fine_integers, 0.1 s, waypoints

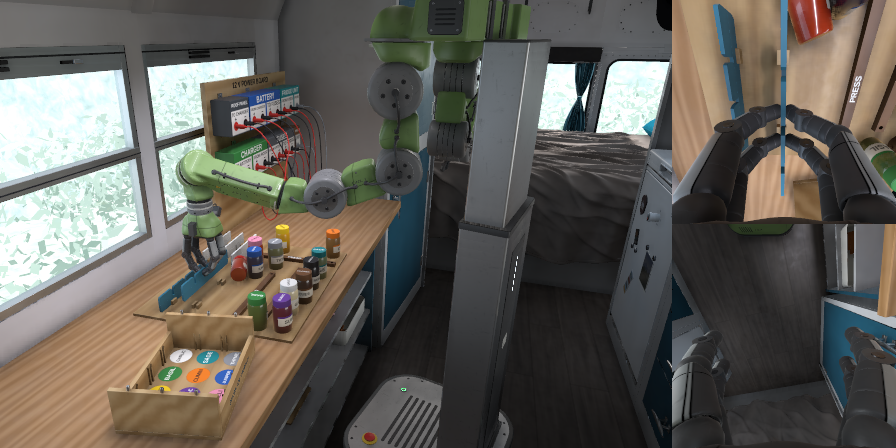R 150 -594 170, 0 0 -100, 100 2 0, 126, tips 18 -74 147, 18 74 147, -18 74 147, -18 -74 147. L 487 389 93, 0 0 -100, -96 -27 -1, 0, tips 18 6 147, 18 -9 147, -18 -8 146, -18 7 146. Base. Camera -350 1139 634, 48 -79 -37, -85 -52 0
15021,-59419,16976,-21932,-22442,-15,12610,1842,-7385,14667,1842,7366,14673,-1842,7366,14673,-1842,-7368,14672,48678,38940,9316,-25014,18934,-41,0,1843,624,14680,1842,-858,14693,-1842,-813,14610,-1842,692,14577,0,0,0

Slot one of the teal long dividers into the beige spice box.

15001,-59410,16982,-21919,-22439,35,12610,1842,-7381,14669,1842,7362,14674,-1842,7362,14675,-1842,-7362,14674,47679,40334,11525,-25006,19019,-41,0,1842,-1282,13694,1842,1984,13114,-1842,1684,13182,-1842,-1706,13225,-41,-27,0
